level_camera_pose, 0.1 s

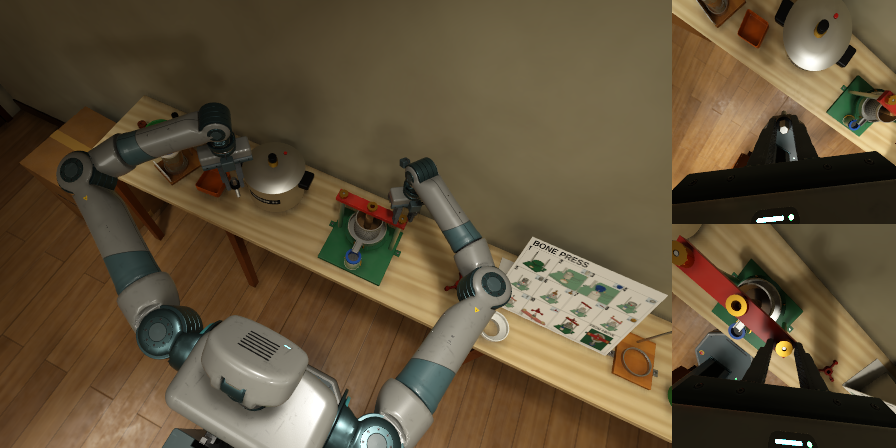R 269 1154 615, 0 100 0, 99 0 16, 39. L -244 1001 636, 0 100 0, 95 0 31, 27. Base. Camera 1411, 4 89 45, 100 -5 0
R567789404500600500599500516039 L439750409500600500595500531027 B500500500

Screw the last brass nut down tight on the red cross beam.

R567788404500600500598500519039 L439750409500600500595500531020
